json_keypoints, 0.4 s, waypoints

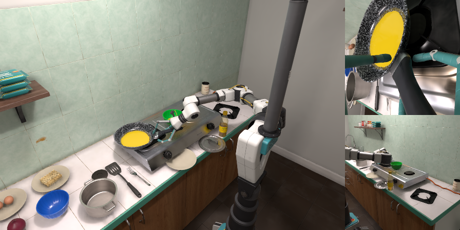R 627 43 135, 56 54 -62, -45 -43 -78, 48, tips 0 -32 187, 25 15 186, -25 15 186. Base. Camera -238 836 1040, 57 -63 -54, -75 -67 -1
{"arm": {"points": [559.3, -22.3, 209.7, 642.0, 57.7, 161.7, 611.9, 28.5, 108.7], "thumb": [0.0, -31.6, 186.8], "index": [25.5, 14.9, 186.4], "middle": [-25.5, 14.9, 186.3]}, "base": [0.0, 0.0, 0.000]}

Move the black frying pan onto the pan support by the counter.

{"arm": {"points": [560.0, -21.3, 209.8, 639.9, 55.8, 156.5, 614.7, 31.3, 112.7], "thumb": [0.0, -23.0, 171.6], "index": [17.4, 9.7, 171.1], "middle": [-17.3, 9.8, 171.1]}}
